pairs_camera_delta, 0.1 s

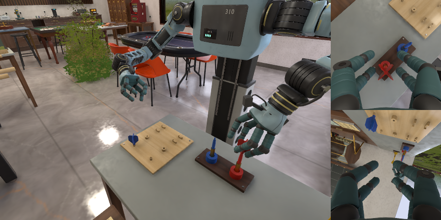R -111 -60 706, 46 73 -50, 78 -6 63, 25, tips 19 -21 131, 19 21 131, -19 21 131, -19 -21 131. L 209 94 487, -49 74 46, 1 -53 85, 39, tips 19 28 131, 19 -28 131, -19 -28 131, -19 28 131. Base. Camera 487, -2 -85 -53

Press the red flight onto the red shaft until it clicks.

R: position x=-1 y=+1 z=+0 rotation rx=+0.0 ry=+0.0 rz=-0.1 grip=-1 thumb thumb_x=+0 thumb_y=-1 thumb_z=+0 index index_x=+0 index_y=+0 index_z=+0 middle middle_x=+0 middle_y=+0 middle_z=+0 ring ring_x=+0 ring_y=+0 ring_z=+0 | L: position x=-2 y=+7 z=+4 rotation rx=-0.1 ry=+6.0 rz=-9.5 grip=+1 thumb thumb_x=+0 thumb_y=+0 thumb_z=+0 index index_x=+0 index_y=+0 index_z=+0 middle middle_x=+0 middle_y=+0 middle_z=+0 ring ring_x=+0 ring_y=+0 ring_z=+0 | base forward=+0 left=+0 turn_left=+0.0
